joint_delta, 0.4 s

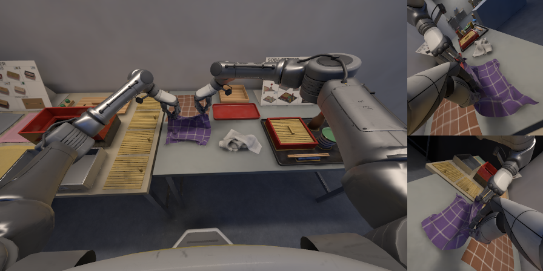R joints 84 38 -85 76 120 -48 -49, 716 -30 958, 4 0 -100, 0 100 0, 0, tips 18 44 133, 24 59 135, 6 52 134, -11 52 132. L joints 55 37 -39 81 88 -78 -49, 706 134 938, 4 0 -100, 0 100 0, 0, tips 18 -47 133, 25 -62 136, 7 -60 135, -11 -55 131. Torso joints 759. Base. Head -3 50. Camera 135 -3 1453, 64 -3 -77, -5 -100 0

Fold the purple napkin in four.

R508512499522498502515500t501510496i499492498m500499500r500501500 L499509504521503495515500t501489496i498510496m500505498r500500500 B500500500 E500500
